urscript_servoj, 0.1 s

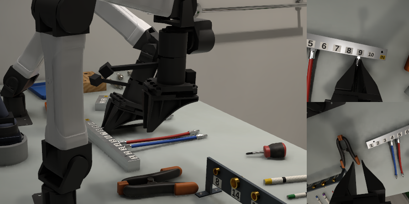R joints 19 0 105 76 90 23, 267 -208 920, -2 0 -100, 7 100 0, 21. L joints 37 34 91 73 76 42, 257 68 818, -40 0 -92, -12 99 5, 10. Camera -97 -1124 1278, 36 88 -30, 93 -37 2
servoj([0.3359, -0.0018, 1.8369, 1.3300, 1.5624, 0.4034]) # right
rq_move(184) # right
servoj([0.6387, 0.6017, 1.5955, 1.2762, 1.3320, 0.7258]) # left
rq_move(221) # left

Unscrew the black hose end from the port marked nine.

servoj([0.6820, 0.6915, 1.4654, 1.4100, 1.4247, 0.8033]) # left
rq_move(169) # left
